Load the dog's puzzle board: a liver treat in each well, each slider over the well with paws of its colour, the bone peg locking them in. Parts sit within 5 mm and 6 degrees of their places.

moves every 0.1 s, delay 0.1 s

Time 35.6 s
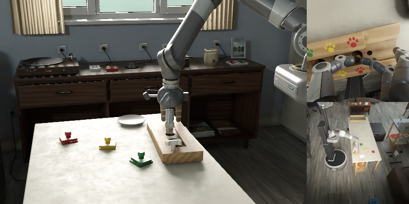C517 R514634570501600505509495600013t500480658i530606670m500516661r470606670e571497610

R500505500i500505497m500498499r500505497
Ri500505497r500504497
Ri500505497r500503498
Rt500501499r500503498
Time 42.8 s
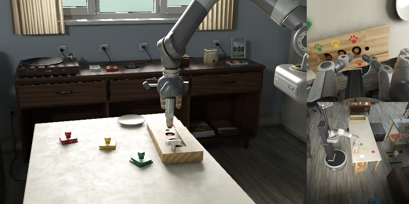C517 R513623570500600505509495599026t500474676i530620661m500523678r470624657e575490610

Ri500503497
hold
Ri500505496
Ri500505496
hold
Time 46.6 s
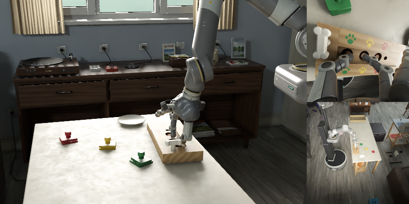C517 R518631546477595523467471590025t500475676i530624657m500523678r470625657e562488585

hold
hold
hold
R500500499t500498500
R501495495e501499500
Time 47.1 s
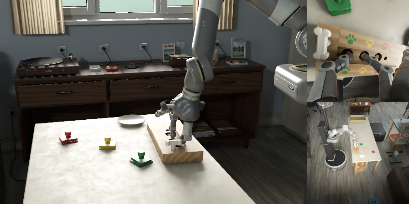C517 R518631546477595522468471590025t500475676i530624657m500523678r470625657e562488585

R502490490t500497500
R502491485t500499500
R503496481t500501500
R501499487t500501500
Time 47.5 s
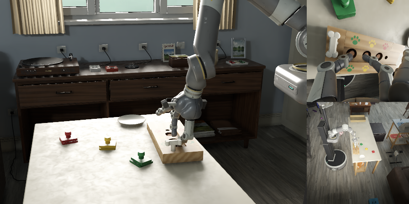C517 R519628541477595522468471590027t500473676i530624657m500523678r470625657e563487583

hold
hold
hold
R501489500t500494500m500505500
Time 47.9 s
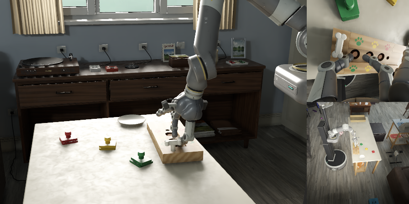C517 R519628539477595523468471590025t500475676i530624657m500523678r470625657e562487581

R500478499t500491500m500506500
R494472498497496502500t500494500e518483511
R487473496494491504500e520486520
R482480495492488505500e517493523
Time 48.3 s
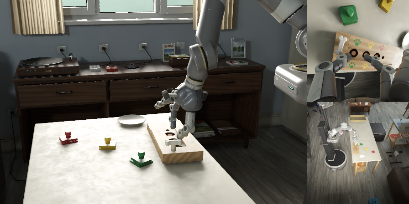C517 R516617538473595517462473589037t500468676i530624657m500529678r470625657e569480585

R480488493491487505500e512501526
R479494492490487505500e507508529
R479497494489486505500
R479500494489486505500
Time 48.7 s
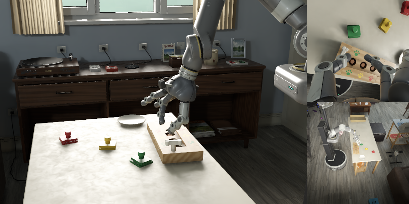C517 R508613534465594500448481584038t500468676i530624657m500529678r470625657e573481594

R478504493489487505500
R478509493489488504500
R479513494489489503500e494537532
R483516495490491503500
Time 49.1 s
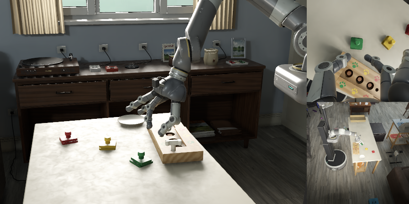C517 R497616530462589475432491573038t500468676i530624657m500529678r470625657e571495610

R488517497493494502500
R493511498496497501500
hold
hold
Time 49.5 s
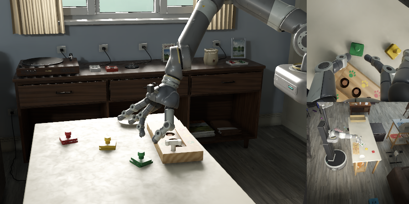C517 R494621529462587467428495569038t500468676i530624657m500529678r470625657e570503615

hold
R495506495500499500500
R490512489500498500500
R487519485500498500500
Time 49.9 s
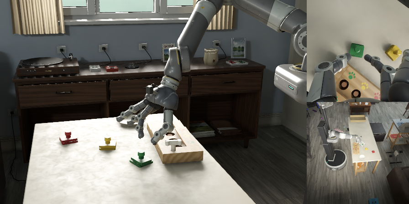C517 R493623528462586467427495568038t500468676i530624657m500529678r470625657e569504614

R487523486500498500500e482523492
R492522492500498500500e487522496
R497517498e493515499
R500509500e497508500
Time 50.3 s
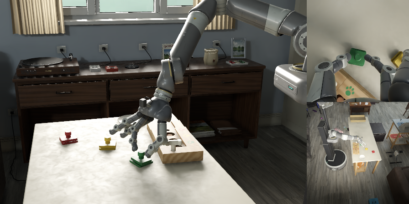C517 R488633523464587465425495566038t500468676i530624657m500529678r470625657e561515611

hold
hold
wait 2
Rt500504500m500496500
Rt500512500m500488500
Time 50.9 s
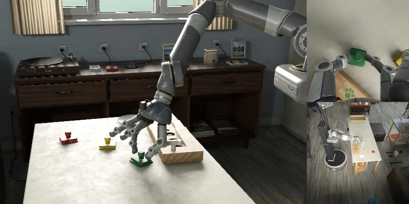C517 R488633523464587466425495566038t500468676i530624657m500529678r470625657e561515611

hold
Rt500502500m500498500r500499501
Rt500503499i500495505m500496498r500494505
Ri500493506m500495498r500493506
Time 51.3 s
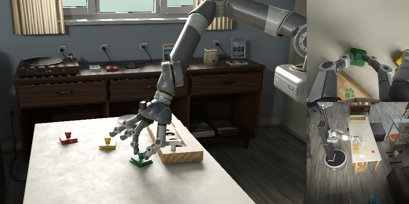C517 R488633523464587466425495566022t500476676i530624658m500521678r470623658e561515611

Rt500505499i500493506m500494499r500492506
Ri500494505r500492506
Rt500504499i500494504m500495499r500492506
Ri500496503r500493505
